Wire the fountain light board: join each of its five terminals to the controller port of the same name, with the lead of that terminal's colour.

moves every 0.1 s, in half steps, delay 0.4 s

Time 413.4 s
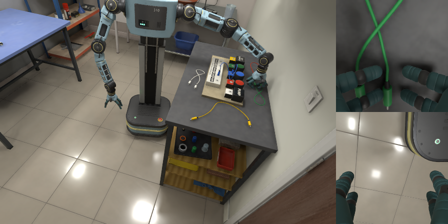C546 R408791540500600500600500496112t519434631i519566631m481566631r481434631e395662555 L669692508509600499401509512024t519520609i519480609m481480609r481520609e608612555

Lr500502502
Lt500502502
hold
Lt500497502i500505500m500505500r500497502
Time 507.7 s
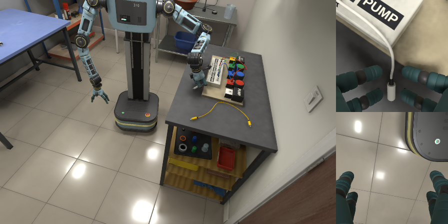C546 R377791554500600500600500495112t519434631i519566631m481566631r481434631e363662569 L569684493538592512530500405023t519520609i519480609m481480609r481520609e571625559

hold
hold
hold
Lt500495500i500505500m500505500r500495500
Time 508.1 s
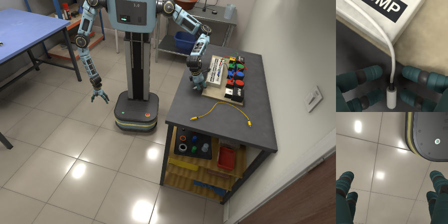C546 R377791554500600500600500495112t519434631i519566631m481566631r481434631e363662569 L569688493538592512530500405023t519520609i519480609m481480609r481520609e570627559

hold
Lt500495500i500505500r500495500
Lt500495500i500505500m500505500r500495500
Lt500495500i500505500m500505500r500495500
Lt500495500i500505500m500505500r500495500
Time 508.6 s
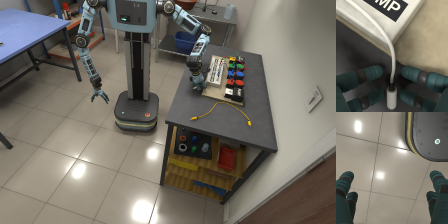C546 R377791554500600500600500495112t519434631i519566631m481566631r481434631e363662569 L569688493538592512530500404020t519518609i519482609m481482609r481518609e570627559

Lt500495500i500505500m500499500r500501500
Lt500495500i500505500r500501499
Lt500495500i500505500
Lt500495499i500505500
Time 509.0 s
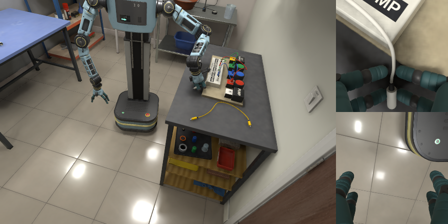C546 R377791554500600500600500495112t519434631i519566631m481566631r481434631e363662569 L569688493538592512530500404008t519512609i519488609m481486609r481513610e570627559

Lt500497497i500505497m500506497r500495497
Lt500491492i500513489m500514491r500487491
Lt500487487i500519482m500520484r500481485
Lt500486486i500520480m500519483r500481483
